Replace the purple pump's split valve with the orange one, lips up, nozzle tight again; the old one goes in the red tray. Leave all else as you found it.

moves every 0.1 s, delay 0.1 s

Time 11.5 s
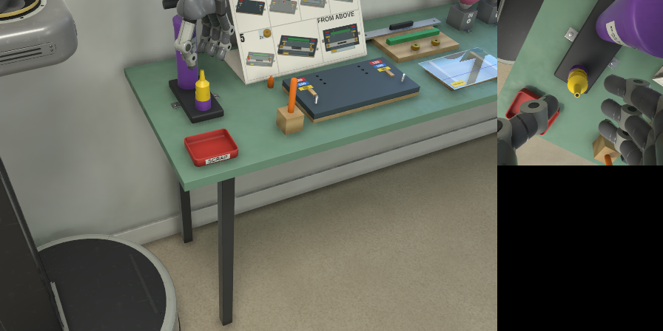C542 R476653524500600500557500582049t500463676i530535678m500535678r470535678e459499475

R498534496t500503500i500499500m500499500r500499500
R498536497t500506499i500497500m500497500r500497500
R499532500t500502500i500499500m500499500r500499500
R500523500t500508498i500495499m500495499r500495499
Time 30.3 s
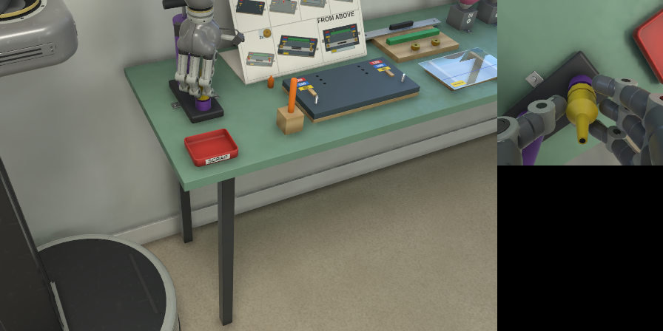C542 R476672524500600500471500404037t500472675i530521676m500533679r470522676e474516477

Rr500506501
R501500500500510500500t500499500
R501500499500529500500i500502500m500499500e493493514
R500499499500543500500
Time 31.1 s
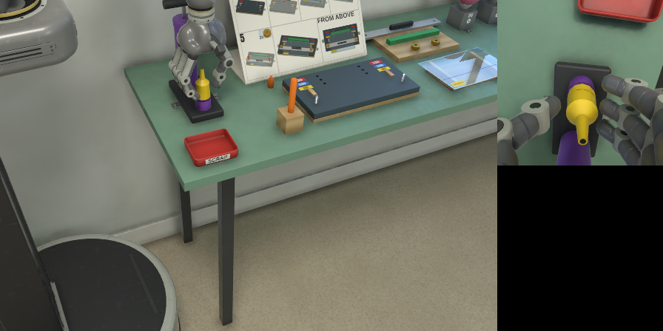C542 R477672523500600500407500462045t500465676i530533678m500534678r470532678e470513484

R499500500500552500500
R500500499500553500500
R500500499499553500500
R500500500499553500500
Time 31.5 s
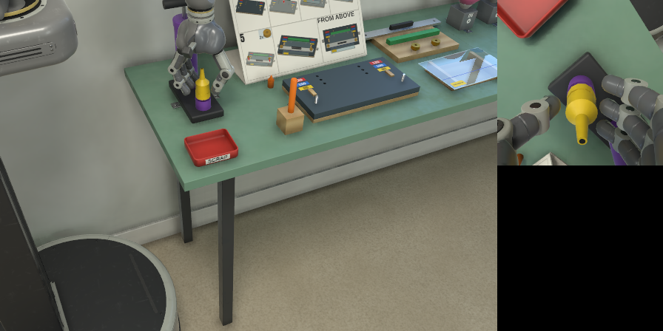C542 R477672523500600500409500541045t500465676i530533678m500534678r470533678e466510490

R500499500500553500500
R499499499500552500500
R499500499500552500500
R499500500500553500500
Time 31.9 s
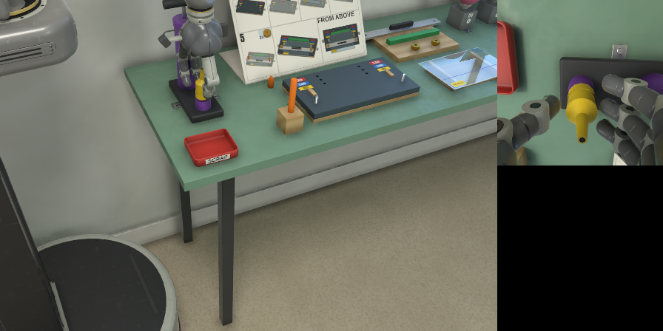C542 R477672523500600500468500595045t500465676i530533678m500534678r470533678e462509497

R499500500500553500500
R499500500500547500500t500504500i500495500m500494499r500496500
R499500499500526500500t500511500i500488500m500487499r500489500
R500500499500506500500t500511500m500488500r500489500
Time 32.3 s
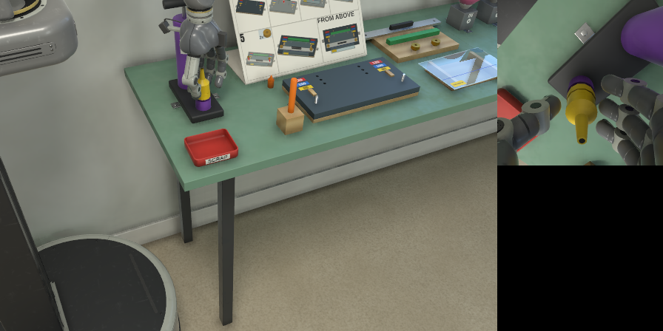C542 R476672523500600500540500592041t500466676i530531678m500531678r470531678e458508503

R500500499500498500500t500502500i500499500m500499500r500499500
R500500499500496500500t500506497i500500499m500497498r500500499
Rt500513495i500497498m500492497r500497498
R500500500500492500500t500518492i500493497m500489496r500493497
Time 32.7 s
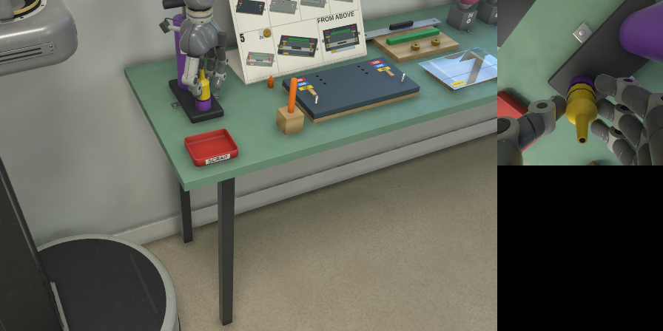C542 R476672523500600500539500592032t500473675i530525678m500528678r470525678e458508503

R500500500500473500500t500516494
R501499500500456500500t500516495i500494499m500486497r500494499
R502499501500448500500t500516494i500495499m500484496r500495499
R501499501500446500500m500483496
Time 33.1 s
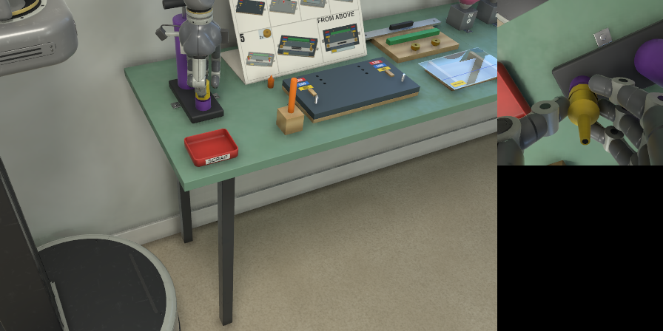C542 R476672522500600500503500600028t500477674i530518675m500528678r470518675e460508501

R501499502500447500500t500517494i500496500m500481495r500496500
R501499502499447500500t500516494
R500499502500446500500
R500500502500447500500t500515495
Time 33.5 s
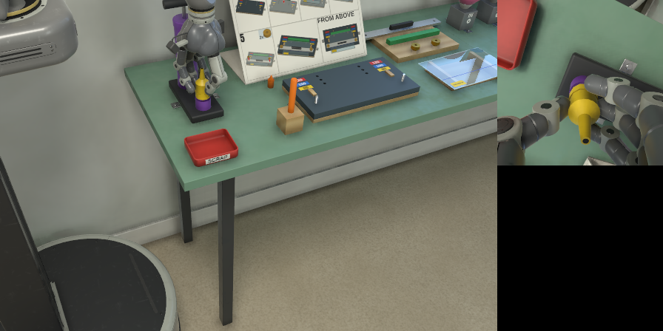C542 R477672523500600500429500571027t500478674i530513675m500529678r470513675e464509494

R500500502500447500500t500514495i500501500m500482495r500501500
R499500502500447500500t500512496m500484496
R499500502500447499500t500510497i500503501m500486497r500503501
R499500501500447499500t500509497m500484496
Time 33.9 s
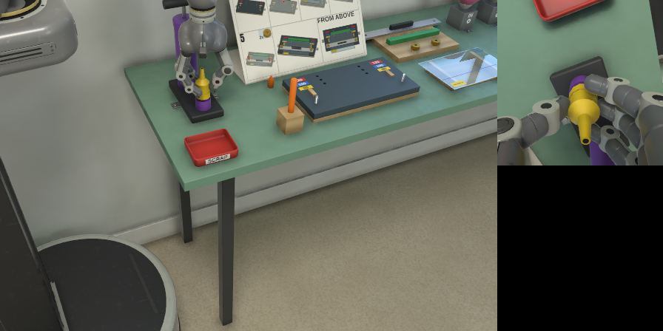C542 R477672523499600500401499487027t500478675i530513675m500528678r470514675e469512486

R498500501500448500500m500485496
R499500501500450500500t500508498i500502501r500502501
R499500501500450500500m500486497
R498500500500453500500t500507498m500489497e512512477
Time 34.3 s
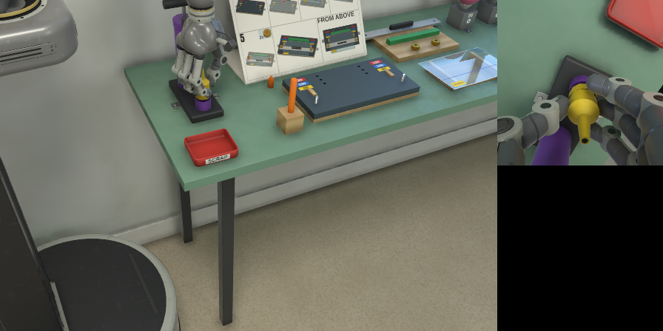C542 R477672524500600500432500427028t500477675i530515676m500528679r470516676e472514481

R499500500500470500500t500503499i500499500m500496499r500499500
R500500499501491500500t500500499i500500499m500501500r500500499e505505490
Rt500498500i500501500m500502500r500501500
Rt500497500i500503500m500503500r500503500
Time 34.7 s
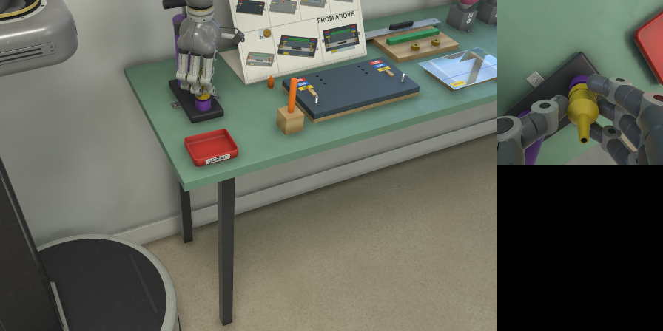C542 R477672524500600500471500404030t500475675i530516676m500529679r470516676e475517475

Rt500496500i500505500m500504500r500505500
Rt500490500i500513501m500507499r500513501
R500500500i500513501m500503499r500513501
Rt500494500i500511501m500500499r500511501
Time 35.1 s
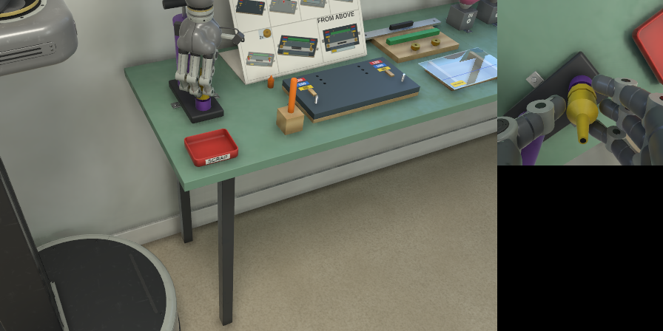C542 R477672524500600500471500404039t500471675i530521676m500533679r470522676e475517474

Ri500506501r500506501
R500500500500513500500r500503501e496496508
R500500499500533500500e487488523
R500500500500545500500e485487527
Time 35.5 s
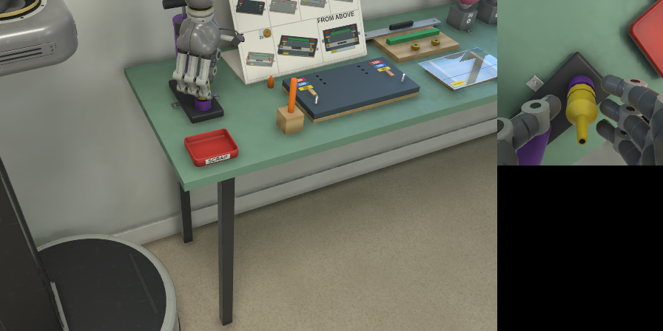C542 R477672524500600500456500410045t500465676i530532678m500534678r470533678e475517476

R500499500500549500500
R501499499500551500500
R501500499500552500500
R500500500500552500500
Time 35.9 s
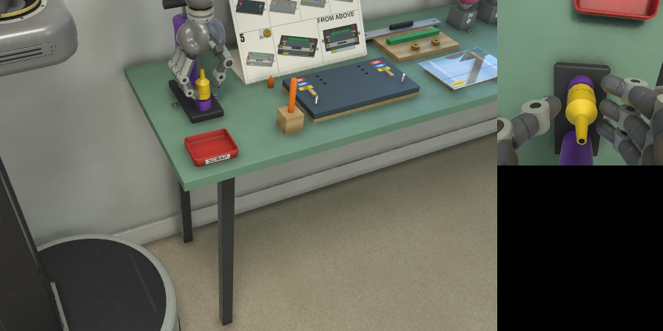C542 R477672523500600500406500465045t500465676i530532678m500533678r470533678e469512485

R500500500500552500500
R500500499500553501500
R500500498500553501500
R500500499499552500500
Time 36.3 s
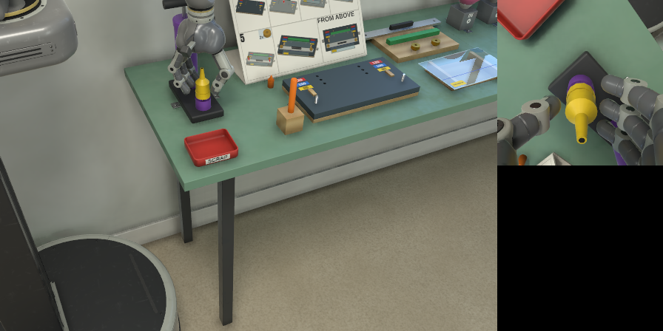C542 R477672523500600501411499545045t500465676i530532678m500533678r470533678e466510491

R499500500499552500500
R499500500500553500500
R499500499500553500500
R499500499500552500500
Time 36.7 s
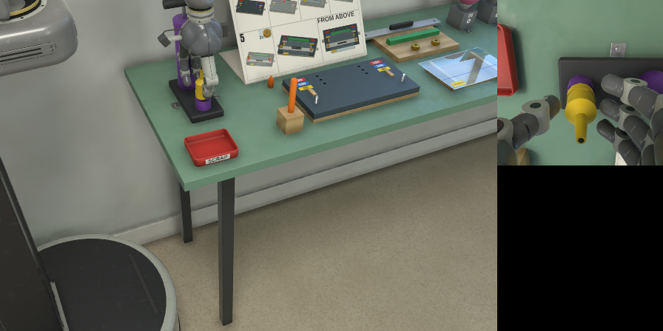C542 R477672523500600500472500596045t500465676i530532678m500533678r470533678e462509498

R499499500500552500500
R499499500500543500500t500506500i500494500m500494500r500494500
R500500499500521500500t500511500i500489500m500488500r500489500
Rt500511500i500489500r500489500
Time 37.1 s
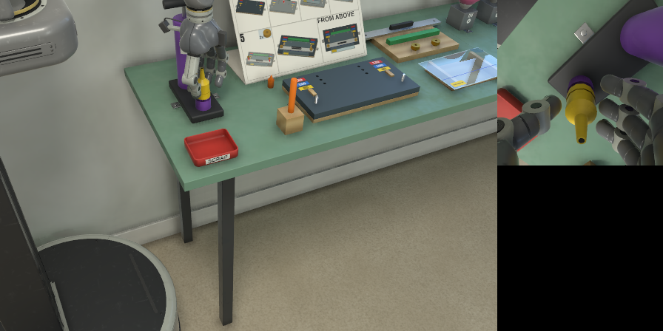C542 R476672523500600500539500592040t500467676i530530678m500531678r470530678e458508503

R500500499500498500500t500503500i500499500m500499500r500499500
R499500499500497500500t500508497i500499499m500496498r500499499
R500500499500496500500t500515493i500496497m500491496r500495497
R500500500500489500500t500518492i500493497m500488496r500492497
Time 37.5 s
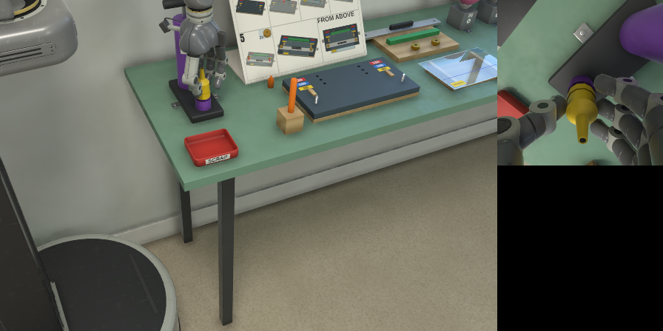C542 R476672523500600500537500593030t500474675i530524677m500528678r470524677e458508503

R501500500500470500500t500519493i500491498m500485496r500491498
R501499500500453500500m500484496
R501499501500448500500m500483496r500496499
R501499502500447500500i500497499m500482495r500497499
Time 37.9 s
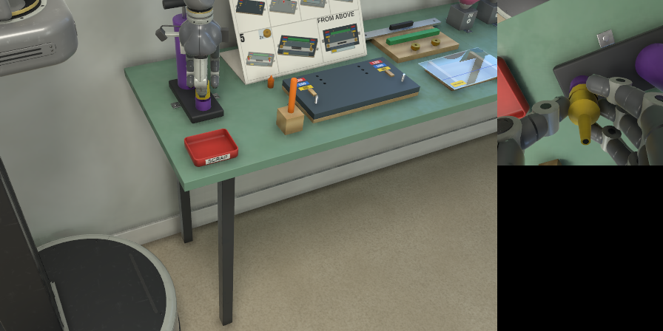C542 R477672522500600501487499599028t500478674i530515675m500529678r470515675e460508500

R501499502499447500500t500516494i500498500r500498500
R501499502499447500500t500515495i500499500
R500499502500447500500t500514496i500500501m500482496r500501501
R500500502500447500500t500513496i500501501m500483496e508504487
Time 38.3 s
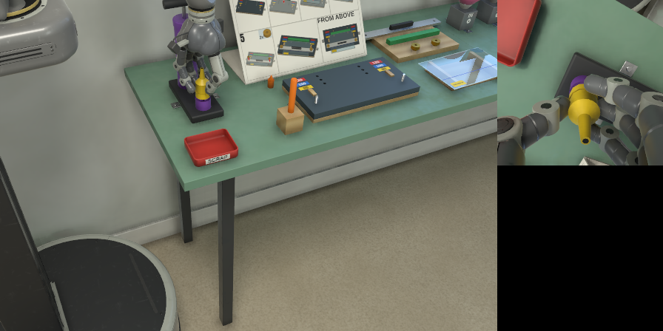C542 R477672523500600500426500567028t500478674i530513675m500529678r470513675e464509494

R499500502500447500500t500511496i500502501m500484496r500502501
R499500502500447500500t500509497i500502501m500487497r500503501
R499500501500447500500t500508497i500503501m500488497
R499500501500447500500t500507498m500487497r500503501
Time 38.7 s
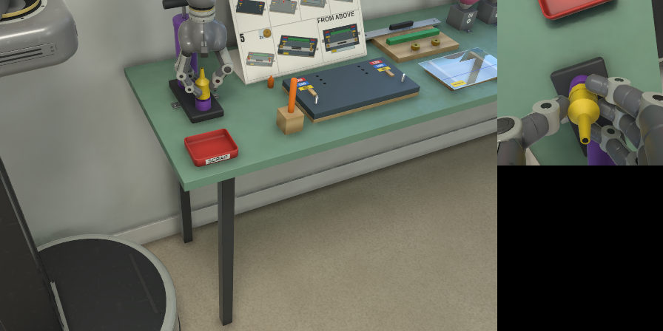C542 R477672523500600500401500483028t500477675i530515676m500529679r470515676e468511487

R498500501500447500500
R498500501500448500500t500507498
R499500501501449500500t500508497m500486496
R499501500501456500500m500487497e507506488
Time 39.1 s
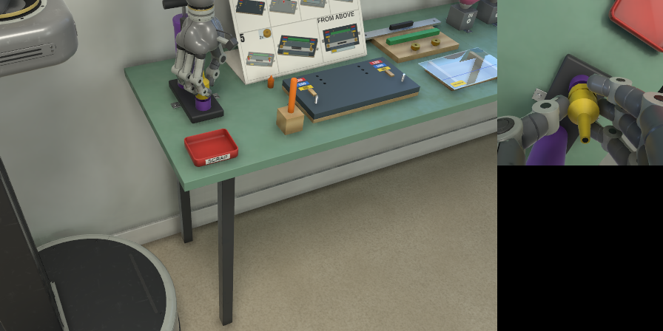C542 R477672524500600500444500417028t500477675i530516676m500528679r470517676e471514481

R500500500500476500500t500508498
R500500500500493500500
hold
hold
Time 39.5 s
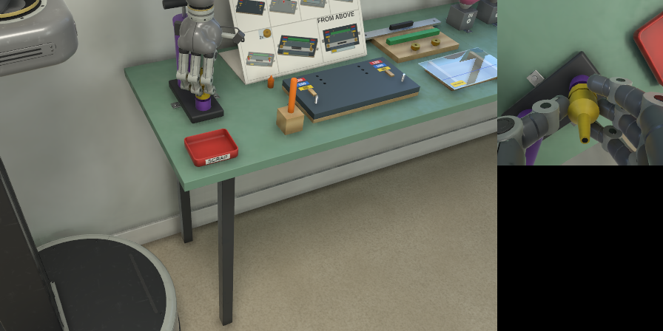C542 R477672524500600500473500404028t500477676i530516676m500528679r470517676e473515478

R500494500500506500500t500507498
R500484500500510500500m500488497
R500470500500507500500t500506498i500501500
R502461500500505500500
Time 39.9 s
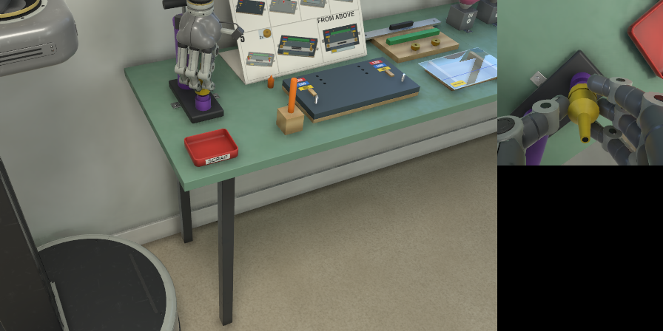C542 R477667524500600500464500407028t500477676i530516676m500528679r470517676e471513477

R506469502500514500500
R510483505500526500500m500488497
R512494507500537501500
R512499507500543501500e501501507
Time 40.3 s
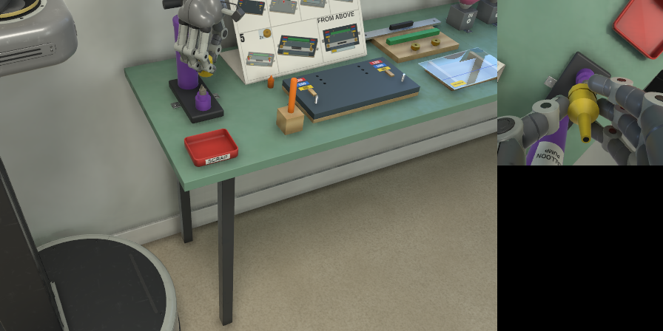C542 R480655526500600500439500421028t500477676i530517676m500528679r470517676e465504472

R512500506500545500500e500501509
R512500506500545500500
R512500506500544500500
R513500506500544500500
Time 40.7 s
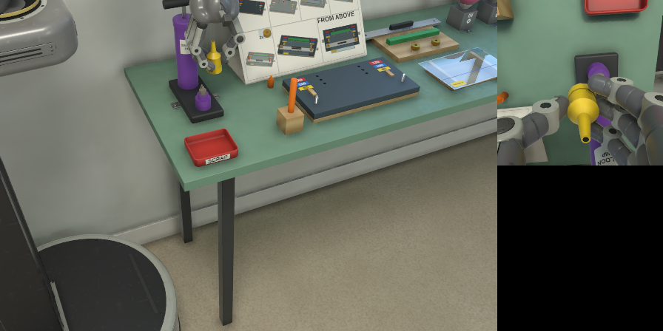C542 R485656528500600500402500478028t500476676i530517676m500527679r470517676e465505476

R513500506500545500500
R512499507500545500500
R512499507499544500500
R512500506499544499500
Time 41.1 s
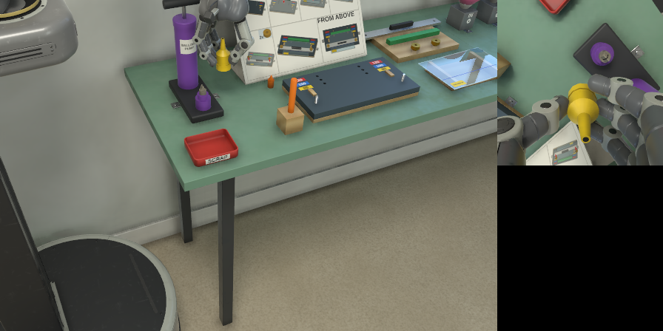C542 R491655531499600500411499546028t500476676i530517676m500527679r470517676e464505481

R512500506500545499500
R512502506500544500500
R511512505500538500500
R508526504500530500500
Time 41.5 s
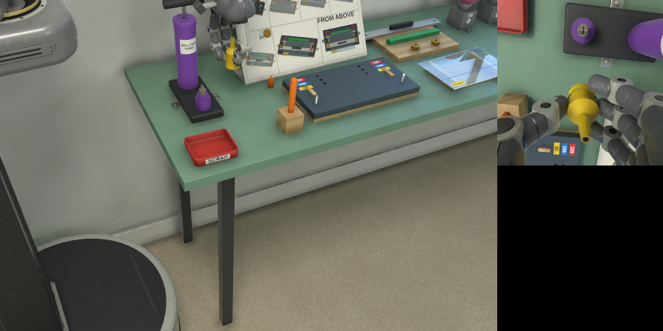C542 R496656534500600500459500591028t500476676i530517676m500527679r470517676e462505488

R504542502500517500500
R501553500
R499551499
R499540500
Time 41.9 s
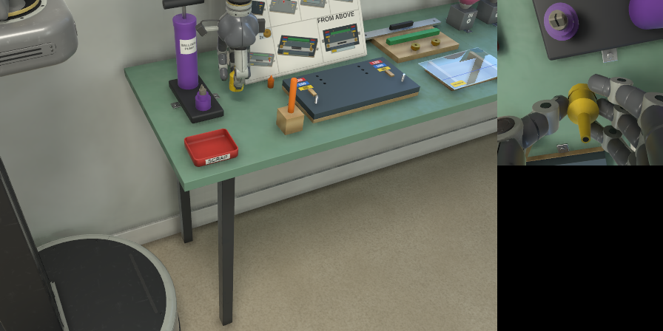C542 R498676534499600499480500598028t500476676i530517676m500527679r470517676e469517498

R500525500
R499513500501500499500t500504499m500491498
R500504500t500501499m500497499
Rt500499500i500501500m500501500r500501500
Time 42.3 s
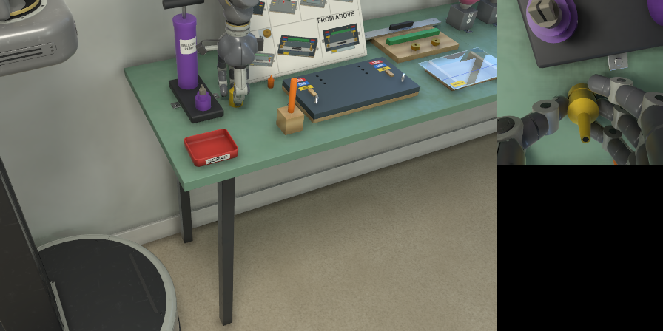C542 R498686534500600500480500598028t500476676i530517676m500527679r470517676e473526502

R500500501t500498500i500502500m500502500r500502500
Rt500497500i500504500m500503500r500504500
Rt500496500i500505500m500504500r500505500
Rt500490500i500512501m500508499r500512501
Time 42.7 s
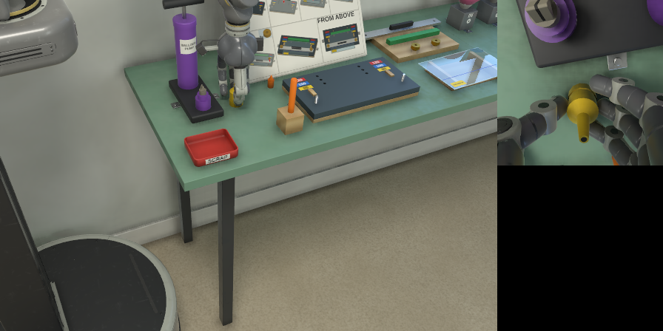C542 R498686535500600500480500598032t500474676i530519676m500530679r470519676e473526502

Ri500512501m500504499r500512501
Rm500501499
R500496500i500505501r500505501
R500491500t500499500
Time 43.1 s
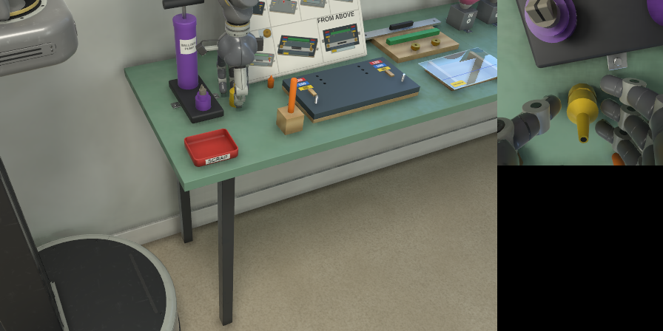C542 R498686535500600500480500598046t500465676i530531677m500535678r470532677e473526502

R499480499
R497469498
R489461494499498500500
R479459488499495500500t500502500i500499500m500498500r500498500
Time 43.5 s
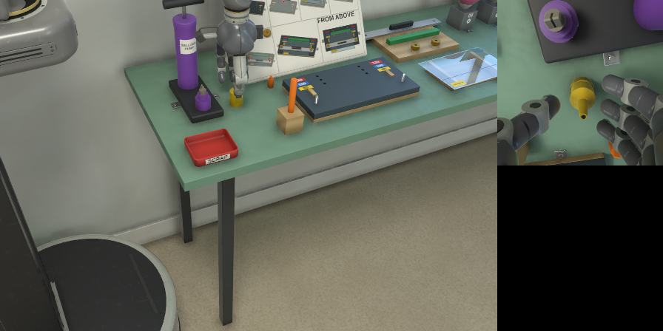C542 R496675534500600500479500598046t500464676i530533678m500534678r470533678e470519499

R467471482500493501500t500505500i500495500m500495500r500495500
R458489476500491501500t500505500
R463508479500492501500t500505500i500495500m500495500r500495500
R474523487499494501500t500505500i500495500m500495500r500495500
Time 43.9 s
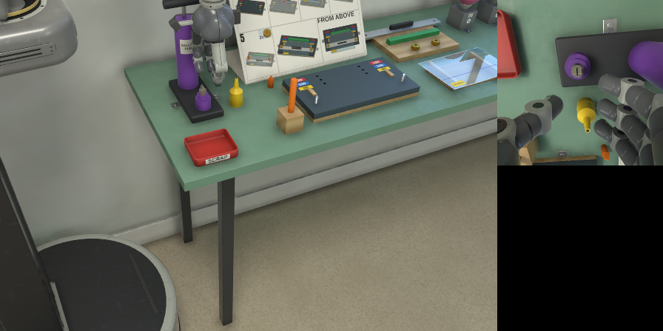C542 R481665526500600501468500595038t500468676i530529678m500530678r470529678e460505494

R487525493t500501500i500501500m500499500r500499500
R496519497500499500500t500504499i500499500m500499500r500499500
R500510499t500501500
Rt500503499i500498500m500498500r500498500
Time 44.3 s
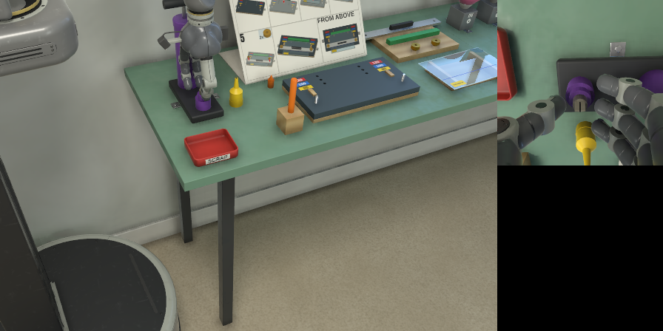C542 R476675523500600500464500593032t500472676i530527678m500527678r470526678e461510501

Rt500504499i500497500m500497500r500497500
R500500500t500500501i500499500m500499500r500499500
Rt500503501i500495500m500495500r500495500
Rt500503501m500495500r500495500
Rt500505500i500495500m500495500r500495500
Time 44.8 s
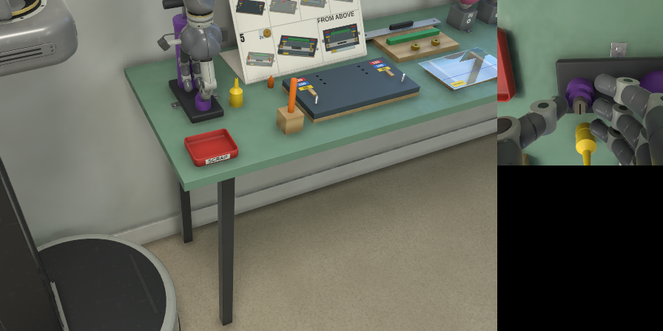C542 R476675523500600500464500593028t500474676i530524678m500525678r470524678e462511501

Rt500506500i500495500m500495500r500495500
Rt500501500i500499500m500499500r500499500
Rt500504499i500498500m500498500r500498500
Rt500504498i500499499m500498499r500498499
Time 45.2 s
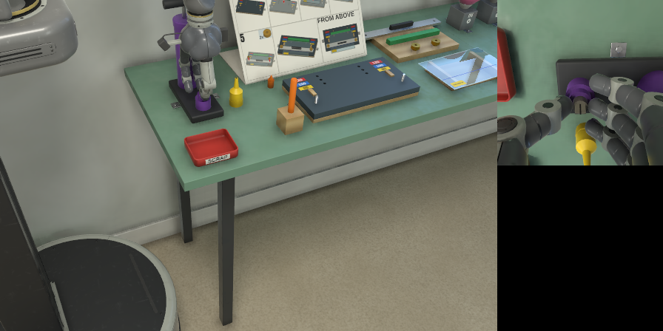C542 R476675523500600500464500593017t500479676i530519678m500520678r470518678e462511502

Rt500505498i500498499m500497499r500497499
hold
Rm500496499
hold
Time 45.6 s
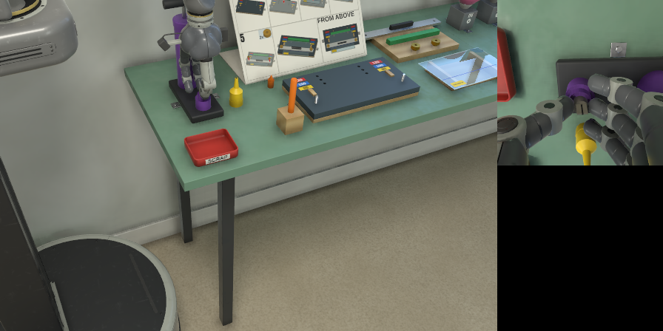C542 R476675523500600500464500593015t500481675i530517677m500520678r470516677e462510501

hold
R500494500
R500487500
R499477498
R497471493
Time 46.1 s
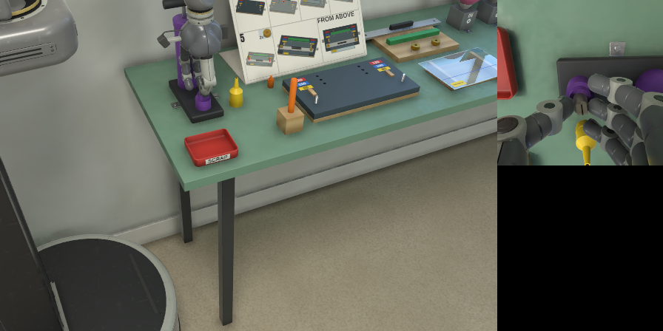C542 R476672523500600500464500593015t500481675i530517677m500519678r470515677e460508500

R492473477
R489480460500499500500
R497490450500498501500
R510498447500498501500
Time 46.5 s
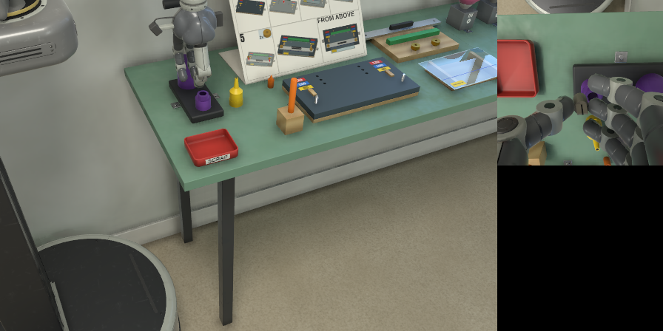C542 R473661514501600500464500593015t500481675i530517677m500519678r470515677e454498489

R521505449
R523512453499499500500
R519524464499499500500
R513534476
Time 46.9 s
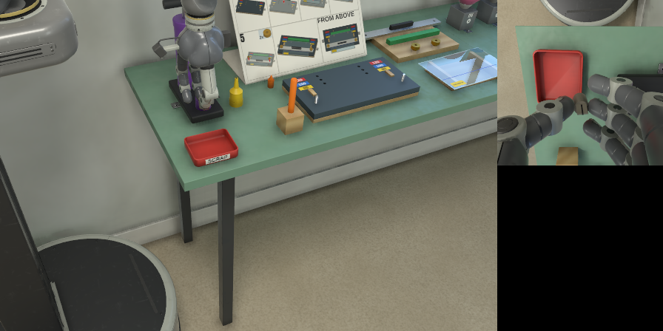C542 R480663491500600500461500592015t500481675i530517677m500519678r470515677e459499473

R507531488499499500500
R503522496
R500510499
hold
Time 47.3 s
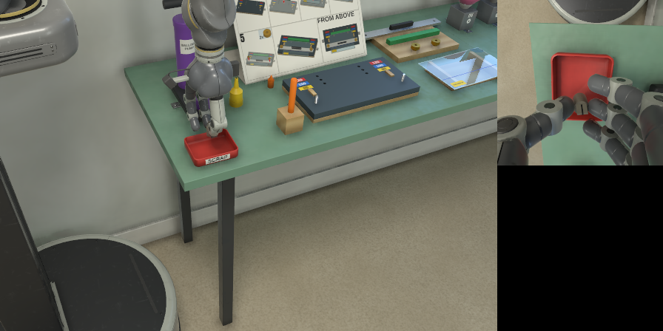C542 R484675484499600500460500592015t500481675i530517677m500519678r470515677e469509474

R500500500
hold
R500501501
R501506501
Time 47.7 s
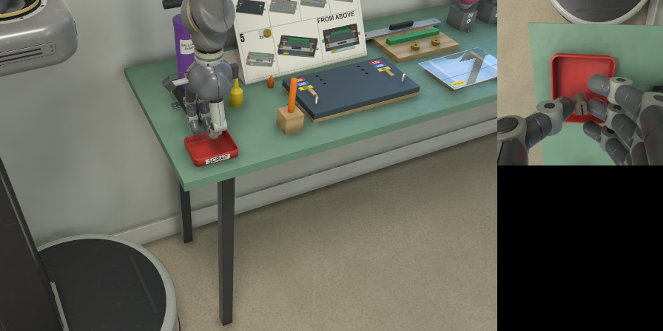C542 R484676484500600500460500592015t500481675i530517677m500519678r470515677e469510476

R501513501
R501519501
R501522500t500502500
R500517500
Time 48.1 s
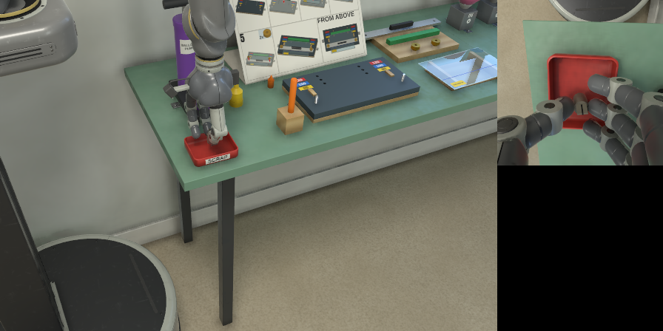C542 R484682485500600500460500592015t500481675i530517677m500519678r470515677e472514479

R500509500m500497499
Rt500501500m500499500
Rt500499500i500501500m500501500r500501500
Rt500498499i500503500m500502500r500503500
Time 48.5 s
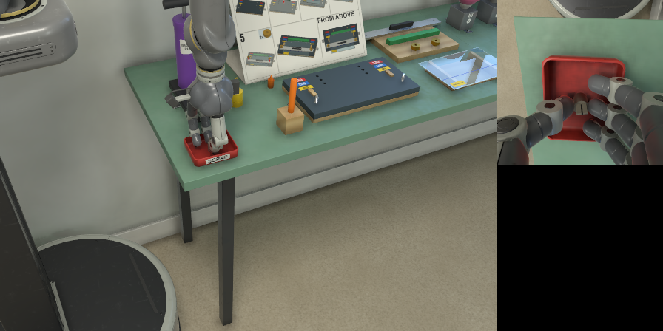C542 R484686485500600500460500592015t500481675i530517677m500519678r470515677e475519483

Rt500496500m500503500r500504500
hold
Ri500502500r500504500
Rt500498501i500502501r500503501
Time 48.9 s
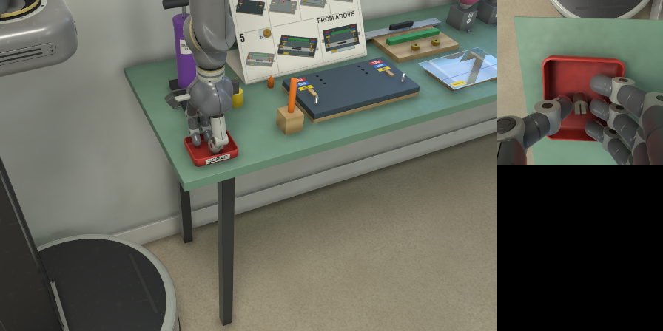C542 R484686485500600500460500592021t500478675i530520677m500522678r470519677e475519483

Rr500503501
R499496500t500498501i500502501
R500489500t500499500
R502477503501498500500t500499500
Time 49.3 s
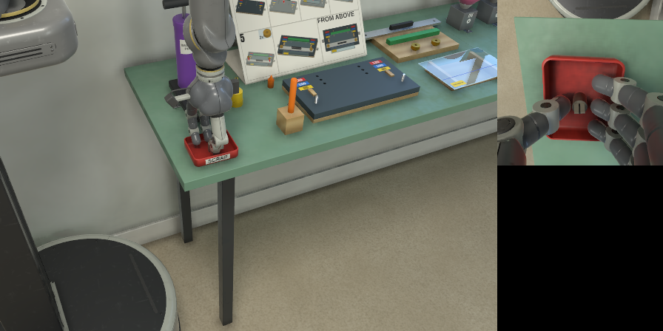C542 R484686485500600500460500592023t500476676i530522678m500523678r470522678e474518483

R505465508501494500500t500499500i500501500r500501500
R513467517500485500500t500497500i500502500m500502500r500503500
R521479527500476500500i500502500
R527490535500471500500
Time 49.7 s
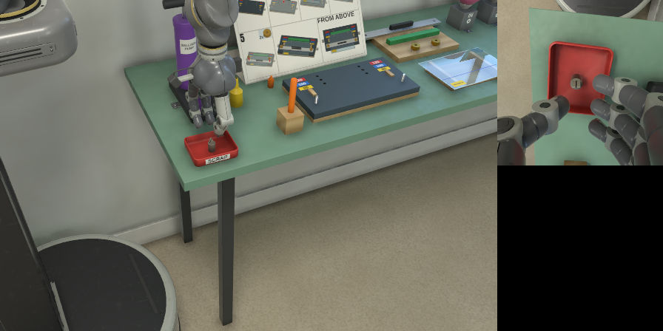C542 R487673488500600500450500586025t500475676i530523678m500523678r470523678e468508473

R528497537500470500500
R527500537500469500500
R527500537500469500500
R526500538500469500500
